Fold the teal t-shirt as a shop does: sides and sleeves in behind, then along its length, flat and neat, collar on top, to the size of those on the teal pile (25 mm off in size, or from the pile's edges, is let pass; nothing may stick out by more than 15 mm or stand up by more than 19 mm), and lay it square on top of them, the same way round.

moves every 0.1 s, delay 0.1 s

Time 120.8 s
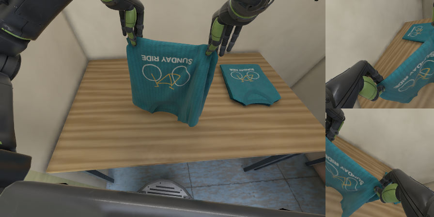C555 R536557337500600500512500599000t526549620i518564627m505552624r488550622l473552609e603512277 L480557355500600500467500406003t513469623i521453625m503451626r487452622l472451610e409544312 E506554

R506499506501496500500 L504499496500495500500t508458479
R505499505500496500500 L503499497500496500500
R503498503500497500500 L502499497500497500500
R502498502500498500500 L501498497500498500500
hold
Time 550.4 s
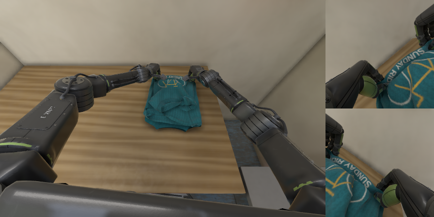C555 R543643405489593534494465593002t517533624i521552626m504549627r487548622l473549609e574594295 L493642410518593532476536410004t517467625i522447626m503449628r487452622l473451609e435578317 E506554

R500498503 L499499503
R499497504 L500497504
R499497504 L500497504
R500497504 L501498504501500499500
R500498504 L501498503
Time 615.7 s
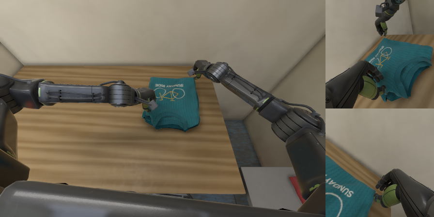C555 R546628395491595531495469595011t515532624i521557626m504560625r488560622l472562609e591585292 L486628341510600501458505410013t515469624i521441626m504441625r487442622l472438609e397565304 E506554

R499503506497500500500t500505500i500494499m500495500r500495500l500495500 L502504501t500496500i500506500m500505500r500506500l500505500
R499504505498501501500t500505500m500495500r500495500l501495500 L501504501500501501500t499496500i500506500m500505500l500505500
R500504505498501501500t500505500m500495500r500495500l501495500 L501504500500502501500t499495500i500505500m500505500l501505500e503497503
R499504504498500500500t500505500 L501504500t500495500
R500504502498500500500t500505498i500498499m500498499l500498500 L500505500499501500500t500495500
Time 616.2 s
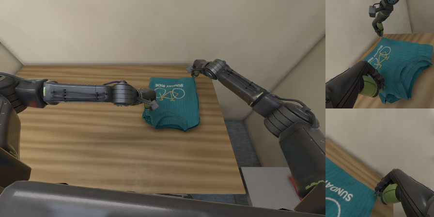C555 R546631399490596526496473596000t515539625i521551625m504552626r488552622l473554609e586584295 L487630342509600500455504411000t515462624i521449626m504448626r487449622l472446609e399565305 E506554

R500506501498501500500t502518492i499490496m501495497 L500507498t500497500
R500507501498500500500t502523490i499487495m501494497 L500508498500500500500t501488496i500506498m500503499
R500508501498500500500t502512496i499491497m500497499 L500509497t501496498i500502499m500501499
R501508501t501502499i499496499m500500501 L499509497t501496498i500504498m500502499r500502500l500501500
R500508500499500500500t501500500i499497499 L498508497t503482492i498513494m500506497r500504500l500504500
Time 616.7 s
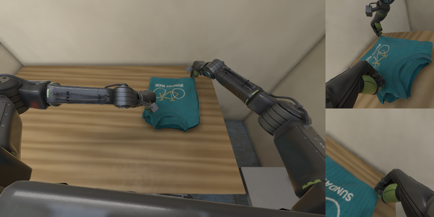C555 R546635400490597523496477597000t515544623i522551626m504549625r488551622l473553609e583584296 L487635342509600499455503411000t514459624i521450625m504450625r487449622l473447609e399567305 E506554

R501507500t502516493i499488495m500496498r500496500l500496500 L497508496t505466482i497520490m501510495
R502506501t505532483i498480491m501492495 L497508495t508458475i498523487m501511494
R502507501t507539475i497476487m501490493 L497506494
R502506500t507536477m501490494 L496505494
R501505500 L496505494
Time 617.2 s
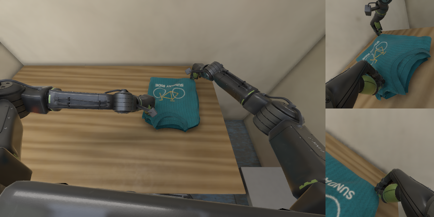C555 R546640401490597522496478597000t514548622i522551626m505549624r488547622l472549609e580586297 L485639340509600499455503411000t513455623i521452625m505452625r487453622l473451609e398570303 E506554

R502504501 L496504494
R501504500t508532479m503491495 L496503494
R501503500t508532479i497476488m503490495 L497502494
R501502500 L498502494
R501501500 L498501496
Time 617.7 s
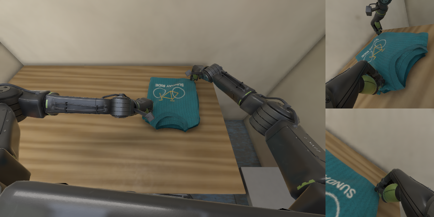C555 R547643402490597522496478597000t513549621i521549625m503549624r488547622l472549609e578586297 L483642337509600499455503411000t513455623i521452625m505451625r487453622l473451609e396572301 E506554

R501501499t508534478i497476487m502489494 L498500497
L499500497
R501500499m502488494 L499500498
hold
L500499499
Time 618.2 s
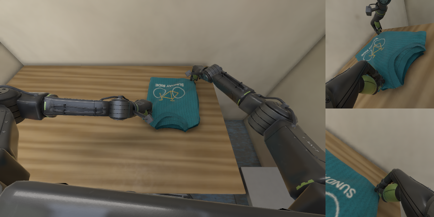C555 R547643403490597522496478597000t513550621i521547625m503549625r488547622l472549609e577586298 L482642337509600499455503411000t513455623i521452625m505451625r487453622l473451609e395572300 E506554

R500499498m503488494
Ri497477487
hold
hold
R501500498m501487493
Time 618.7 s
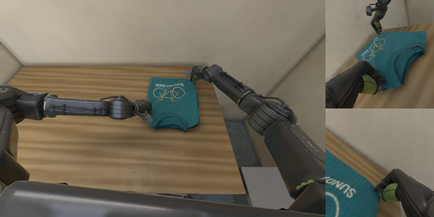C555 R547643402490597522496478597000t514550621i521547625m504549625r488547622l472549609e578586298 L482642337509600499455503411000t513455623i521452625m505451625r487453622l473451609e395572300 E506554

R500501499 L500501499
R500502499
L500502499
R500502498 L500502499
R500502499 L500502499
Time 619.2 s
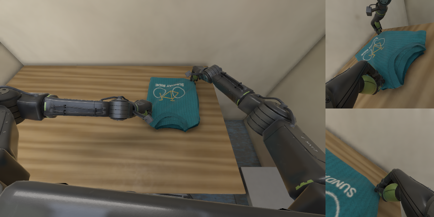C555 R547644403490597522496478597000t513551621i521547625m504549625r488547622l472549609e577586298 L482643337509600499455503411000t513455623i521452625m505451625r487453622l473451609e395572300 E506554

R500502499 L500502500
R500502499 L500503500
hold
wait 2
L499502499
hold
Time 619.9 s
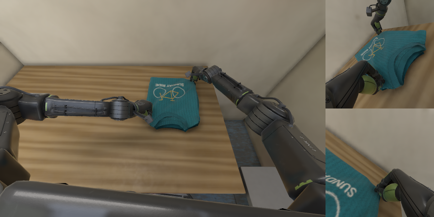C555 R547645403490597522496478597000t513551621i521547625m504549625r488547622l472549609e576587298 L482643337509600500455504411000t513455623i521452625m505452625r487453622l473451609e395573301 E506554

hold
R500499498 L499499499
R500495498 L499496499
R500490499 L499492499
R500485499 L500488499
R500482498 L500485499e498489502
R501482497 L500484498
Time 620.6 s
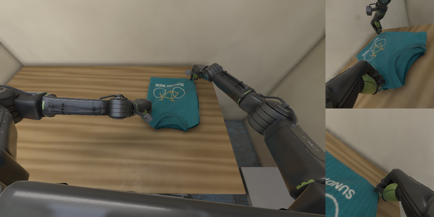C555 R547642403490597522496478597000t513551621i521547625m504549625r488547622l472549609e578586297 L482641337509600499455503411000t513455623i521452625m505451625r487453622l473451609e395571300 E506554

R501482496 L499484498
R501483495 L498484498
R502484493e511492499 L497484497
R502484490 L496485495
R503485489t501492503i500503501m500502500r500504500l500504500 L495486495t504483492i498510495m500504497r500496500l500498500
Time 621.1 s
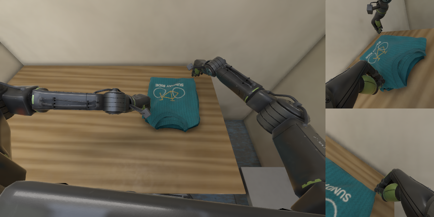C555 R547633401490597522496478597000t513551621i521547625m504549625r488547622l472549609e584582297 L481632336509600499455503411000t513455623i521452625m505451625r487453622l473451609e393566300 E506554

R503486489i501504501 L495487495t503487494i499506497m499502498l500496500
R503489490t501497500i501500500m500501500 L496490496t502488494i500507497
R502493493t501500499i500497499m500499500 L497493497t503485492i500510496
R501497496t500496500i500499500m499500500 L499496498t501494497i500505498m500501500
Lt500503500i499500500m500499501
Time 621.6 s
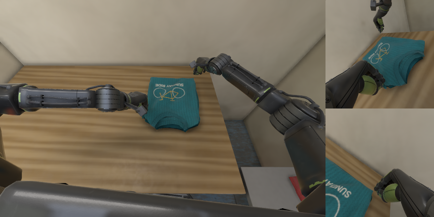C555 R549627397490597522496478597000t514549621i523550626m503550625r488551622l472553609e590581294 L478627334509600499455503411000t514454622i523450625m503450625r487449622l473447609e389563297 E506554

Rt499497500
hold
hold
R500498496i501501500m500502501 L501498501m500501500
R499497494500499500500t499497500 L501498504t501499500
R499497492499499500500 L502497508
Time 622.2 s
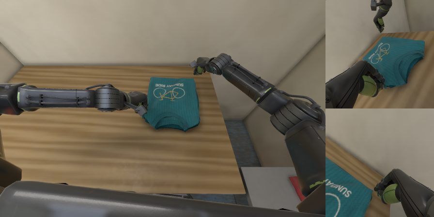C555 R549626396490597522496478597000t513547620i523549625m503549625r488551622l472553609e591581294 L478626335509600499455503411000t513458622i522449626m503449626r487449622l473447609e390563298 E506554

R499496489 L503496511501499499500t501498500i500501500
R498495486499499500500i501503501 L503496515
R498495484499498500500t498497500i501504501 L503496517501499500500m501501499e506496507
R497496482498498500500 L504496520502499500500i499502499e509495509
R497496480i501503501 L505496522
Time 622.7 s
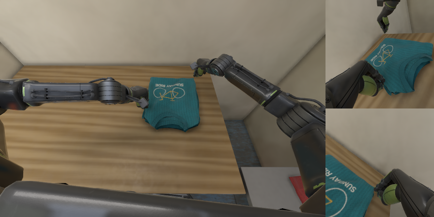C555 R547625390490597520494479598000t513546620i524549625m503549625r488551622l472553609e595581291 L480625342510600500456505410000t513458623i522449626m503450626r487449622l473447609e392562300 E506554

R497497479498498500500 L505497523502499499500
R497498479i502504501 L505497522502499499500t501498500
R496498480498498499500 L504498522502499499500
R495498480498498499500 L505498522502499499500
R496498480498498500500i500502501 L505499521
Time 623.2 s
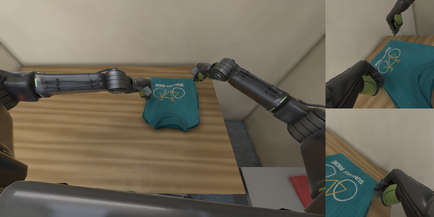C555 R545624378490598516490483598000t512545620i524549625m503551626r488551622l472553609e601582286 L482624356511599504458508410000t513458623i522449626m504450625r487449622l473447609e398562305 E506554

R496499480498498500500 L506499521502499500500
R495501479498498500500 L506499522502498499500e514499510
R494502478498498500500t499506499i499496499m500498499e507499495 L506501523502497499500
R494504477498498500500t501521491i498487495m501493497 L506502524502497499500
R494505478498498500500t502526487i496484493m501492496 L506504524502497499500
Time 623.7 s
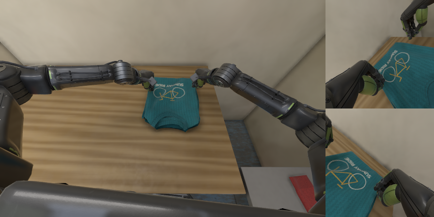C555 R542624367490599513487486598000t512547620i524549625m502551626r488551622l472553609e605582282 L486624369512599507461511409000t513458623i522449626m504449625r487449622l473447609e405562310 E506554

R494509478498498500500t500516492i497493497m501493496 L507507523502498499500
R494510480498498499500t499502499i500499499m502496498 L507508522502498500500
R495511483t499493503i503503500m502498499 L506509519502497500500
R496511487498499500500t497489504i501506501 L504510516502497499500
R498513492498499500500i501505502 L503512512502498499500
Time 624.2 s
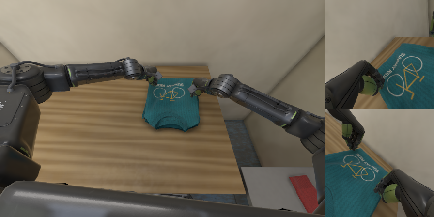C555 R539630357490599509484490598000t513553618i523546623m502552626r488551622l472553609e607585279 L489629381513599510466514407000t513458623i522449626m504449625r487449622l473447609e413566313 E506554

R499514496499499500500m501498499 L502513508502498499500
R499516497i501504502 L501515504
R499517498 L500516502
R500516499i501504502 L500516500e507507501
R500513498i502504502 L500515499
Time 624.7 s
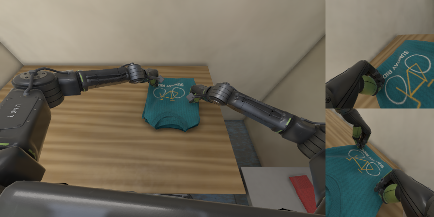C555 R538638355490599507483491598000t513552618i523547624m503552626r488551622l472553609e606588278 L490637385514598512468516407000t513458623i522449626m504449625r487449622l473447609e416571313 E506554

R500509498t497498501i500496499m501494498r500496500l500496500 L499511500t503483493i498514495m500507497r500504500l500504500
R500507499t500513493i497486493m502489495 L500508499t506468484i497522490m501511495
Rt503527483i496481489m502486492 Lt508462477i496526486m502513493
Rt505528483i498480489m503486492 Lt508464477
Ri501481489m502484491
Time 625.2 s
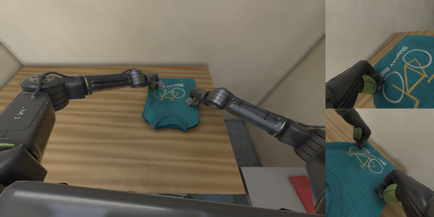C555 R538644355490599507483491598000t512554617i519545623m503552627r488547622l472549609e605591277 L490643386514598512468516407000t512453622i521454624m503450626r487453622l473451609e418574313 E506554

Rt506526483 L499500499t509468479
Rt506526483i499482490m502484491
R499500499t506526483 Lm504513493
Ri498482490
L498500499
hold
Rt507526483
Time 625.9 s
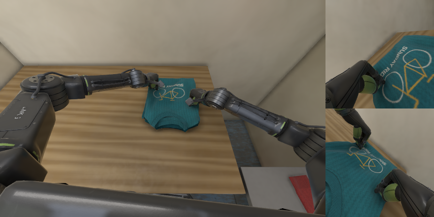C555 R538644355490599507483491598000t513556618i521545624m504552627r488547622l472549609e605591277 L490643386514598512468516407000t512450621i521455624m502451625r487453622l473451609e418574313 E506554

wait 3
R500499499
R500499498
R501499498 L498499500
R502500498
R502500497 L498500501
R502500497 L498500501
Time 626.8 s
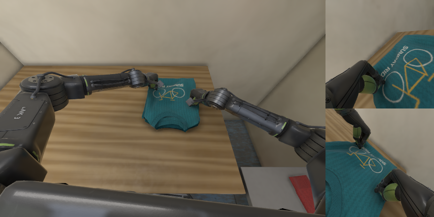C555 R539644355490599507483491598000t514556619i521546624m504552627r488547622l472549609e606591276 L489643386514598512468516407000t512450621i521455624m502451625r487453622l473451609e418574313 E506554

R502500498
R502500498 L498499500
hold
R501499498 L498500500
L499500500
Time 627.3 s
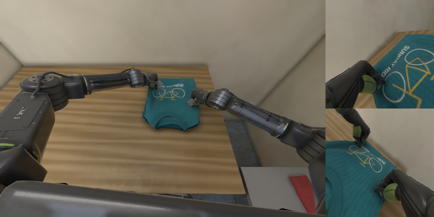C555 R540644354490599507483491598000t514556619i521546624m504552627r488547622l472549609e606590276 L489643387514598512468516407000t512450621i521455624m502451625r487453622l473451609e418574313 E506554

hold
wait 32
L499499499
R500497499 L499495499
R500493499 L500491499
R500489499 L500486499
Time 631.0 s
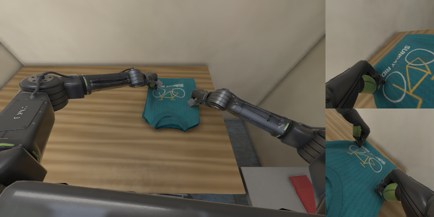C555 R540643354490599507483491598000t514556618i521546624m504552627r488547622l472549609e607590276 L489642387513598512468516407000t512450621i521455624m502451625r487453622l473451609e417573313 E506554

R499485499e503491504 L500482498501501500500
R500482498502500500500 L498481494502502500500
R502482497503500500500 L497484488503503500500
R503483497504500500500 L495485483504504500500
R504483496504500500500 L495486480504504500500
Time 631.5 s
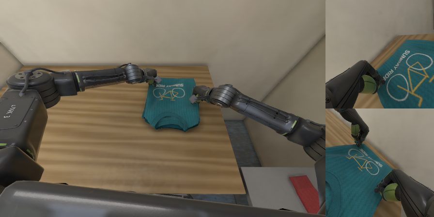C555 R541635353490599510483488598000t514556619i521546624m504552627r488547622l472549609e609586275 L488634384514598515465519408000t512450621i521455624m502451625r487453622l473451609e411569311 E506554

R506484496504500500500t503508497i499493496m501492495r500504500l500504500 L495487477503503499500t503508504i500495502m502499500r500496500l500496500e482496491
R506485496504500500500t502504500i499496496m500494496 L495489475503503499500t502509503i501494502e481494490
R507485495503500500500t501501502i500497497m500494497 L495489477503504500500t501508502m502499500e483497490
R507485495503500500500t501498502i500498498m501495497 L496488478503504500500t501503500i501500500e486498491
R507485496503499500500t500491504i501501501m501496498 L498487480504504500500t501503500m500500499
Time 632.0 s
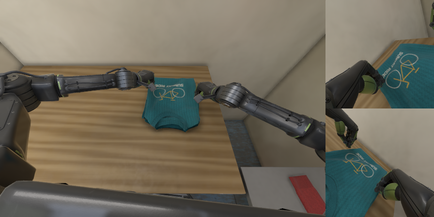C555 R544627352490598517483481597000t513557620i523547623m502553627r488550622l472553609e614583271 L485627372515597521459525413000t513454622i522451625m504449626r487450622l473447609e401568306 E506554

R507485495503498500500t499488504i500502501m501497498 L499487481504505500500t501502500
R508485495503498500500i500502501 L499487482504505500500
R508486494503498500500 L499487483504504500500t500502500
R508488495502499500500t498490503i501501501 L500489484503504500500
R507489496502499500500 L500490486503503500500i501498500
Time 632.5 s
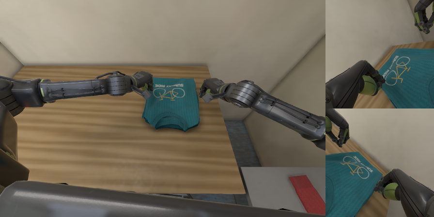C555 R548620350490597522480476595000t514555621i523549624m503553627r488551622l472553609e618580268 L484621363517595527452532418000t513454621i523451625m503449625r487450622l473447609e395567302 E506554

R504492497 L500492490502502500500
R503494497501499500500t497490503i501502501 L499495494501502500500m499500501
Rt497490502 L500497497t500502500
Ri501502501
Rt497491502
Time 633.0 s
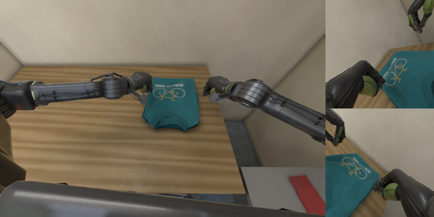C555 R550617349489596524479474594000t514554620i524548625m503553627r488551622l472553609e620578265 L484618359518594529449534421000t512456621i523453625m502449626r487450622l473447609e393566300 E506554

Ri502502501m501497499 Lt500501500
Rt496492502 Lm501500499
hold
hold
L500498499m500501500
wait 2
Ri501502501 Lm500501499
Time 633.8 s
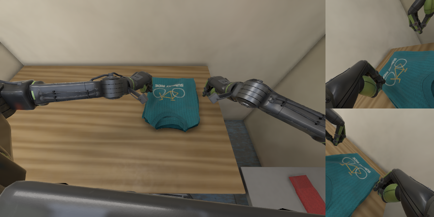C555 R550617349489597524479474594000t514551620i526549625m503551626r488551622l472553609e620578265 L484618359518594529449534421000t511456621i523454624m503449626r487450622l473447609e393566300 E506554

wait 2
Lm501501499
Rt495494502 Lt503499500i502490503m500501500
Lt523491497i506466505m499488505r499493502l499499500
Lt541478486i508439498m498453507r497469505l494487502
Lt542465472i508422476m499422492r495437497l487464499
Lt524458462i502439470m502422476r496428482l487446486
Lt502462464i499468477m503448471r499447477l494449476
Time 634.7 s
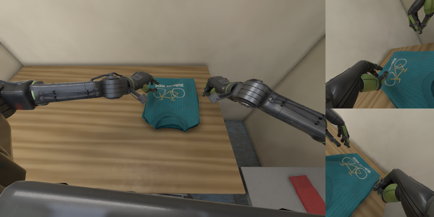C555 R550617349489597524479474594000t514551620i526549625m503551626r488551622l472553609e620578265 L484618359518594529449534421032t557428602i532379617m501384628r483400625l462421610e393566300 E506554

Lt495476477i496488489m503480484r501473483l500470480
Ri501502501 Lt498491492m501494494r501490491l501489491
Lt500499500i498497496m501496496r500494493l501495495
L502499499t498498499i499499498r500495494
L505500501t498499501i499500500
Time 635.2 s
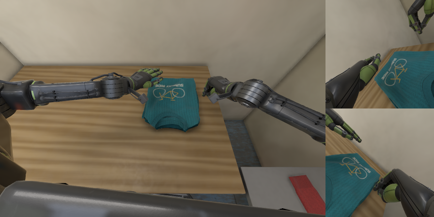C555 R550617349489597524479474594000t514551620i526549625m503551626r488551622l472553609e620578265 L484618359518594529449534421031t558398573i528358600m504347603r482358600l460379587e393566300 E506554

Rt495493501 L509502503501501500500t498499502i499501500m500498498
Ri501501500 L512504505501502499500t498499502i500497496
L516507506501502499500t497498500m500499498
Rm500499499 L518509506501503499500t500499500
L519511506501503499500e515507510
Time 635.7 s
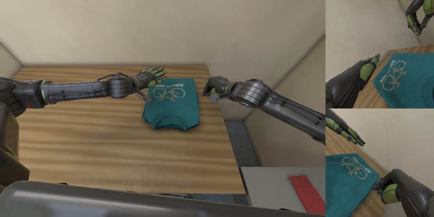C555 R550617349489597524479474594000t514549619i527550625m504550626r488551622l472553609e620578265 L491621362520594529447535423028t554396574i527360601m505347603r483355598l460378585e399569304 E506554

L518513507502503499500i500497496m500499498e515508509
Ri499500500m501499499 L516514506502503499500t498499500m500499498
L514515504501503499500i500501500m500498497
Ri499499500 L512515504502503499500t499500500i500497496
L510517503502503499500t499500500m500497496
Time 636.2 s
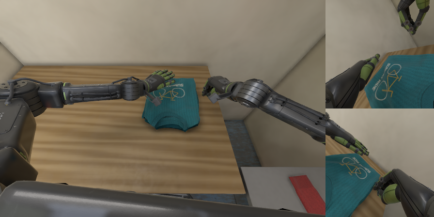C555 R550617349489597524479474594000t515549619i527551626m504550626r488551622l472553609e620578265 L500629366523593530443538427025t554395574i526361603m505349605r483355598l460378585e406575308 E506554

Rt494496502 L508518502501503498500t501501500
L506518500501503498500
L504520500501502499500
L504521499t501500500
L503521499i500501500
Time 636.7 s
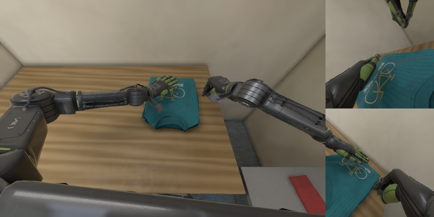C555 R550617349489597524479474594000t514549620i527551626m504550626r488551622l472553609e620578265 L504639367527591530441540431027t555396574i526359601m505349606r483355598l460378585e411584306 E506554

Rm500499499 L501521499i500497496
Ri499498499 L501517499
L500512499501500500500e504507498
Rt495495501 L499506499
Ri499499500 Li500501500
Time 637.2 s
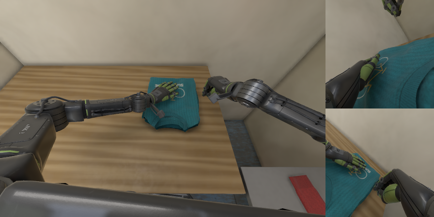C555 R550617349489597524479474594000t514549620i526550625m504550626r488551622l472553609e620578265 L505649367526591531440541431027t556396574i526359601m505349606r483355598l460378585e413590305 E506554

Li501497496
hold
Ri499498499m500499500
L500500499
Rt495496501 L500502499
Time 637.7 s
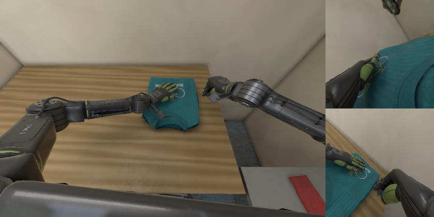C555 R550617349489597524479474594000t514548620i526550626m504550626r488551622l472553609e620578265 L505649367526591531440541431027t556396574i527359601m505349606r483355598l460378585e413590305 E506554

L500504499i500501500
L499505499i500497496
L499505499
L499504499
L500504499
